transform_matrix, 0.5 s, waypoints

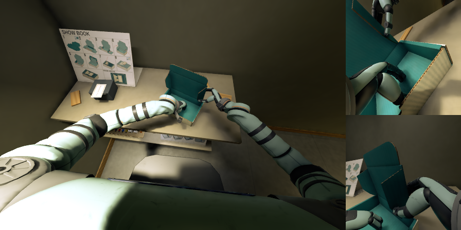R 493 -97 118, 20 82 -54, 98 -12 19, 31, tips 10 16 104, 18 61 106, 3 59 106. L 447 -3 14, 0 0 -100, -82 57 0, 43, tips 13 -11 104, 18 -68 105, 3 -65 104. Base. Head 6 56. Camera 106 5 602, 47 5 -88, 10 -100 -1
right matrix: -0.090 0.976 0.199 0.493 0.563 -0.116 0.819 -0.097 0.822 0.186 -0.539 0.118; gripper: 0.031; thumb: 0.010 0.016 0.104; index: 0.018 0.061 0.106; middle: 0.003 0.059 0.106
left matrix: -0.566 -0.824 0.002 0.447 -0.824 0.566 -0.002 -0.003 0.000 -0.003 -1.000 0.014; gripper: 0.043; thumb: 0.013 -0.011 0.104; index: 0.018 -0.068 0.105; middle: 0.003 -0.065 0.104
base: 0.000 0.000 0.000
head: 0.097 0.982

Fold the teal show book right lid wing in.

right matrix: -0.086 0.976 0.199 0.497 0.561 -0.118 0.819 -0.091 0.823 0.182 -0.538 0.117; gripper: 0.000; thumb: 0.015 0.043 0.096; index: 0.017 0.044 0.101; middle: 0.003 0.049 0.102
left matrix: -0.563 -0.826 0.000 0.447 -0.826 0.563 0.003 0.000 -0.003 0.002 -1.000 0.001; gripper: 0.045; thumb: 0.013 -0.011 0.105; index: 0.018 -0.069 0.106; middle: 0.003 -0.069 0.105
